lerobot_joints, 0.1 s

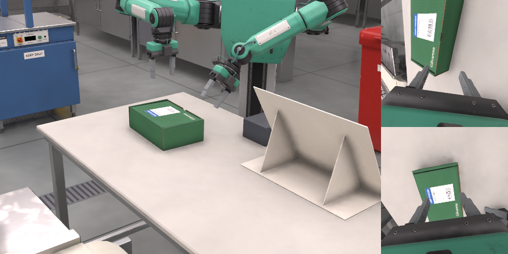R joints 109 46 -105 89 -78 89 -4, 646 -298 217, 0 -1 -100, -71 70 -1, 70. L joints 110 9 -123 94 72 -30 -32, 651 -112 130, 45 -46 -76, -54 55 -64, 70. Torso joints 600. Base. Camera 2431 200 759, -90 -20 -38, -22 98 1
{"right_j1.pos": 109.1, "right_j2.pos": 45.7, "right_j3.pos": -105.3, "right_j4.pos": 88.8, "right_j5.pos": -77.6, "right_j6.pos": 89.0, "right_j7.pos": -4.0, "right_grip.pos": 64, "left_j1.pos": 110.1, "left_j2.pos": 8.8, "left_j3.pos": -122.9, "left_j4.pos": 94.4, "left_j5.pos": 71.6, "left_j6.pos": -29.6, "left_j7.pos": -32.4, "left_grip.pos": 64, "t1.pos": 600.2, "forward.pos": 0.0, "left.pos": 0.0, "turn_left.pos": 0.0}

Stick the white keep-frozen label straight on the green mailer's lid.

{"right_j1.pos": 109.1, "right_j2.pos": 45.6, "right_j3.pos": -105.3, "right_j4.pos": 88.8, "right_j5.pos": -77.5, "right_j6.pos": 89.0, "right_j7.pos": -3.9, "right_grip.pos": 64, "left_j1.pos": 110.2, "left_j2.pos": 9.0, "left_j3.pos": -122.8, "left_j4.pos": 94.7, "left_j5.pos": 71.3, "left_j6.pos": -29.8, "left_j7.pos": -32.2, "left_grip.pos": 64, "t1.pos": 600.1, "forward.pos": 0.0, "left.pos": 0.1, "turn_left.pos": 0.0}
